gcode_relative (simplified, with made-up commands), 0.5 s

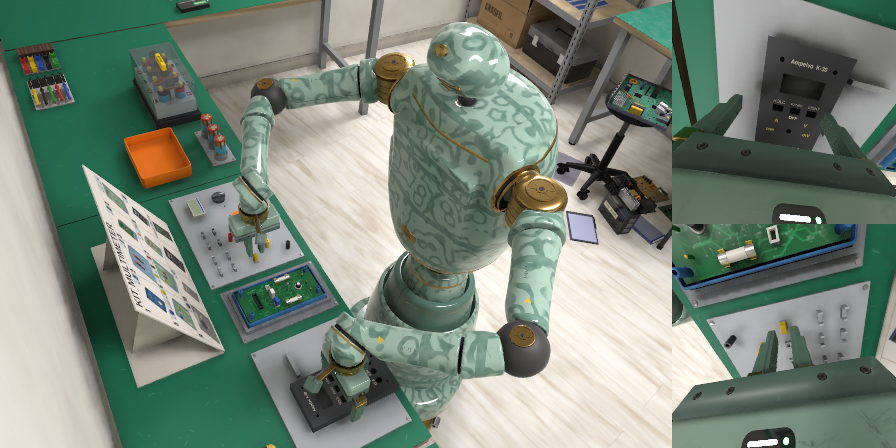R 504 -153 853, 0 0 -100, 100 -4 0, 19. L 514 268 855, 0 0 -100, -4 -100 0, 110. Base. Camera 880 688 1953, -40 -55 -73, -85 52 8

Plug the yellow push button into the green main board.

T1 G91 G1 X0.0 Y0.7 Z-19.2 A0.0 B0.0 C0.0 S19.3
